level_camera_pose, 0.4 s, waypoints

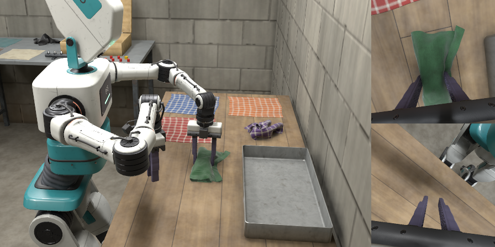R -111 773 1298, 1 100 0, -41 0 91, 30. L 72 856 1542, -1 100 0, 99 1 -17, 58. Base. Camera 876, 0 41 91, 100 0 0
R472693574501600500459500591030 L518714636499600500599501483058 B500500500

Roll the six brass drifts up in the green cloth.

L518714636500600500599501483053
